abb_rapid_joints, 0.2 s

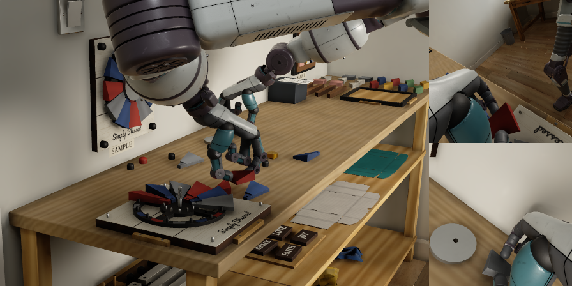R joints 100 40 -112 65 88 -21 11, 912 -288 25, 7 3 -100, 93 36 7, 16, tips 24 33 134, 26 82 136, 9 56 79. L joints 90 61 -97 113 109 -56 -62, 491 189 72, -10 4 -99, 22 97 1, 16, tips 25 -32 134, 26 -81 135, 9 -55 79. Torso joints 510. Base. Camera -402 1255 531, 65 -72 -27, -74 -67 2
T_ROB_R: MoveAbsJ [99.7,39.7,-112.4,65.2,87.5,-20.6,11.2], vmax, fine, tool0;
T_ROB_R: g_MoveTo 16.0;
T_ROB_R: Set_thumb [23.7,32.5,133.6];
T_ROB_R: Set_index [26.1,82.1,136.3];
T_ROB_R: Set_middle [9.0,55.8,78.9];
T_ROB_L: MoveAbsJ [90.4,61.3,-96.9,113.4,108.5,-55.8,-61.9], vmax, fine, tool0;
T_ROB_L: g_MoveTo 16.0;
T_ROB_L: Set_thumb [24.5,-31.8,134.4];
T_ROB_L: Set_index [25.8,-81.1,135.4];
T_ROB_L: Set_middle [8.9,-55.3,79.1];
Set_torso [510.2];
Set_base [0.0,0.0,0.0];

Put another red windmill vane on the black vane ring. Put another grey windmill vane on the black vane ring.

T_ROB_R: MoveAbsJ [99.6,39.6,-112.4,65.1,87.6,-20.6,11.2], vmax, fine, tool0;
T_ROB_R: g_MoveTo 0.9;
T_ROB_R: Set_thumb [25.4,49.0,127.2];
T_ROB_R: Set_index [29.5,63.1,126.3];
T_ROB_R: Set_middle [9.0,55.9,79.0];
T_ROB_L: MoveAbsJ [89.4,70.2,-96.9,116.6,107.7,-49.2,-52.5], vmax, fine, tool0;
T_ROB_L: g_MoveTo 0.9;
T_ROB_L: Set_thumb [25.5,-49.5,125.6];
T_ROB_L: Set_index [28.9,-64.2,127.7];
T_ROB_L: Set_middle [8.9,-55.3,79.0];
Set_base [0.0,0.1,0.0];
